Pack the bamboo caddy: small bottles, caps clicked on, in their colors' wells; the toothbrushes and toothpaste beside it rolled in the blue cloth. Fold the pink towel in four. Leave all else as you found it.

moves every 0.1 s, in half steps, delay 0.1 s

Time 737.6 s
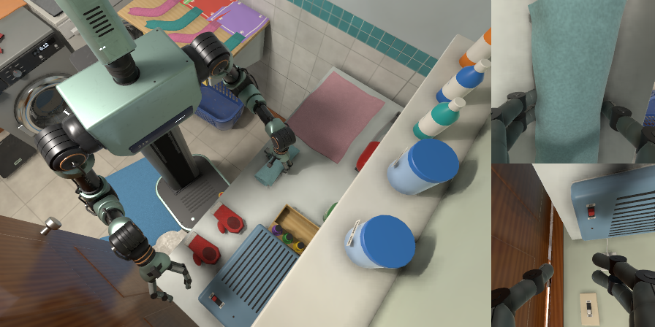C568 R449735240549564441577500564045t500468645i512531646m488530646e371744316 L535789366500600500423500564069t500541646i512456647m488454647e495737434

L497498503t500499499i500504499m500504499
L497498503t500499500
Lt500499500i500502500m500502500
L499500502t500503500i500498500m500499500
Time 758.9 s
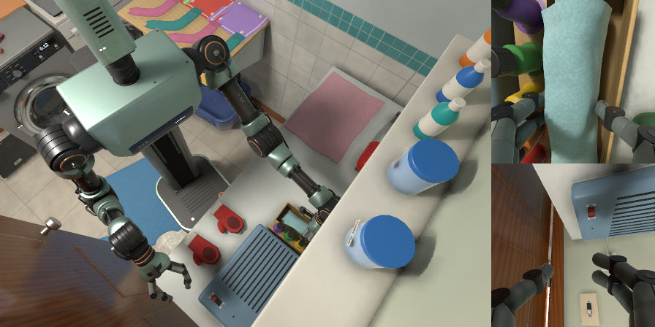C568 R448735240549564441577500564045t500468645i512531646m488530646e371744316 L562780289487598484561520576046t500534645i512471647m488471647e517715358

L502488504t500508501i500495500m500495500
L501488506
L501486506t500507501i500495500m500495500
L501486506t500506500
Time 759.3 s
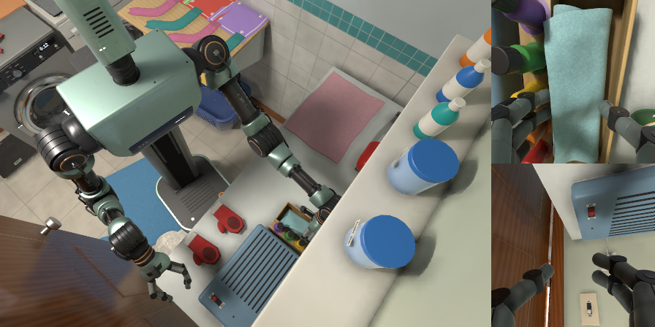C568 R448735240549564441577500564045t500468645i512531646m488530646e371744316 L563778290487598484561521576056t500540645i512466647m488466647e517715358

L499486504
L499488504t500505500i500497500m500497500
L500486503t500503500
L499486502t500499500i500497500m500497500
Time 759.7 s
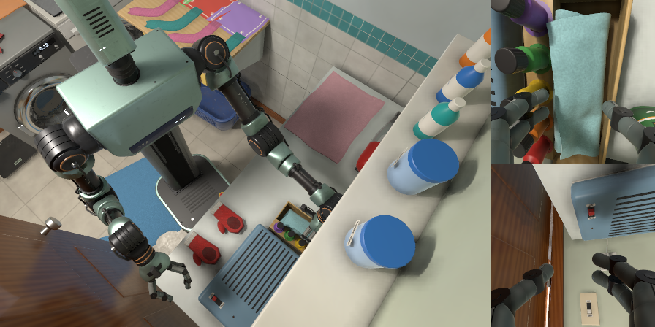C568 R448735240549564441577500564045t500468645i512531646m488530646e371744316 L563775290487598484561520576065t500545646i512463647m488463647e517715359

L499486502t500496500
L499488502
L499490502t500497500
Lt500498500
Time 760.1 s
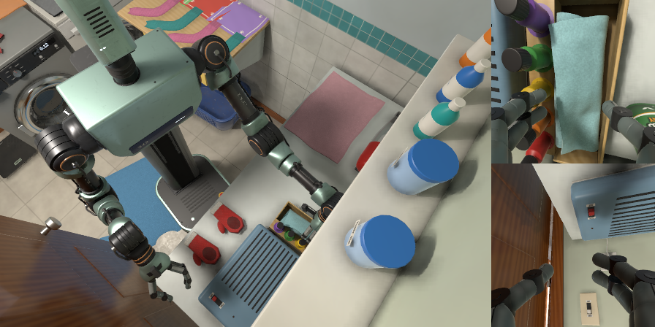C568 R448735240549564441577500564045t500468645i512531646m488530646e371744316 L563773290487598484561520576065t500543646i512460647m488461647e517715359

hold
hold
L498474506t500499500i500501500m500501500
L497450513497498500500t500500499i500499500m500499500
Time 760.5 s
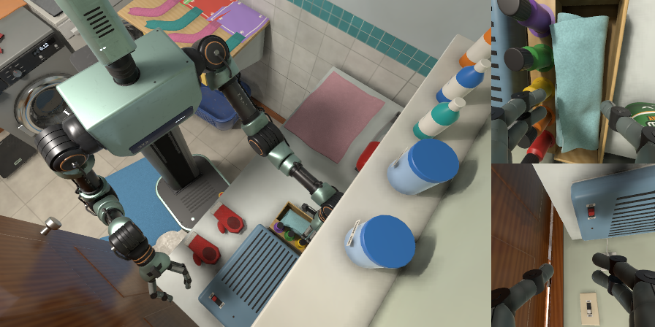C568 R448735240549564441577500564045t500468645i512531646m488530646e371744316 L563772290487598484561521576064t500541646i512460647m488460647e517715359

L484446526498496496500t500501500
L465456539499496492500t500501500
L455464551499490492500t500503501i500497500m500496500
L450476563499482492500t500503500i500497500m500497500
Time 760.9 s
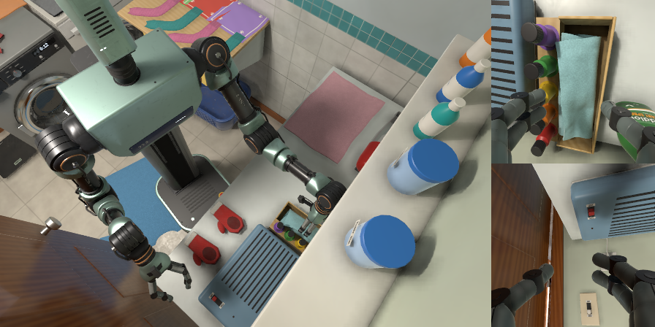C568 R448735240549564441577500564045t500468645i512531646m488530646e371744316 L559762296492598482560519578065t500542645i512460647m488460647e514722364

L453488575501476493500t500506500i500494500m500494500
L459492583502470494500
L475494583504468495500t500507500i500493500m500493500
L486498582504468495500
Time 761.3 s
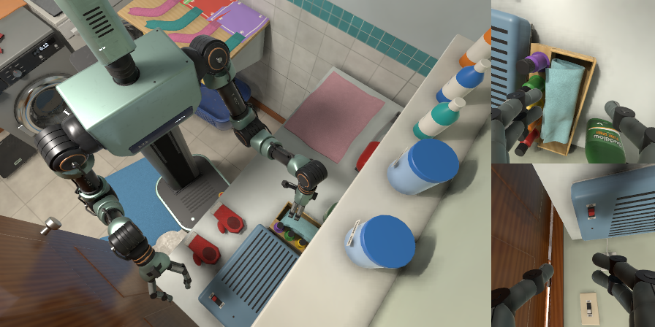C568 R448735240549564441577500564045t500468645i512531646m488530646e371744316 L550759312501598482544516588076t500547646i512455647m488454647e505734377

L496500577504466498500t500506500i500493500m500493500
L502500572503466500500
L510500569503466503500t500505500i500494500m500494500
L516502568503464503500
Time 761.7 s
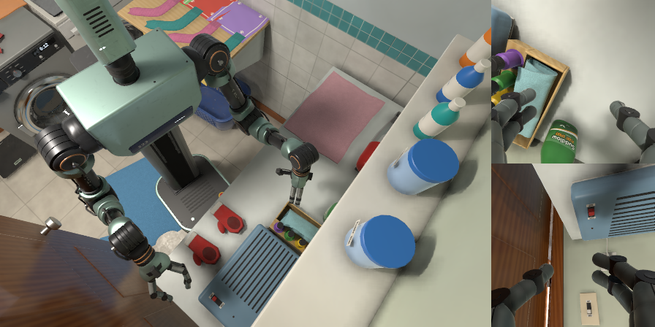C568 R448735240549564441577500564045t500468645i512531646m488530646e371744316 L550759328507599485522513597089t500553646i512448647m488448647e504739391

L520502569503464503500t500505500i500495500m500495500
L523504569503464503500
L527504567502466504500t500506500i500495500m500495500
L529504568502466504500t500504500
